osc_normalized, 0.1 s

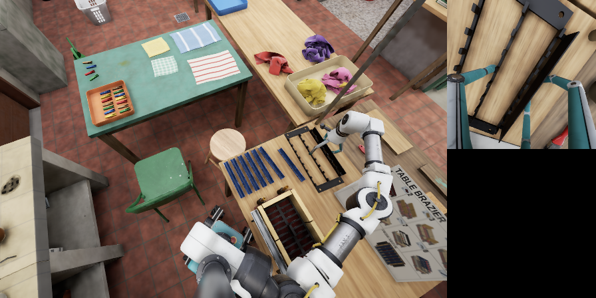R 753 -210 14, 0 0 -100, 80 -60 0, 90, tips 0 -69 199, 28 33 199, -26 33 198. Base. Camera 105 24 973, 34 22 -91, 53 -85 -1

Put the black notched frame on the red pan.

[0.000, 0.000, 0.113, 0.000, 0.000, 0.000, 0.14, 0.000, 0.000, 0.000, 0.009, -0.012, -0.006, -0.005, -0.012, -0.006, 0.000, 0.000, 0.000]
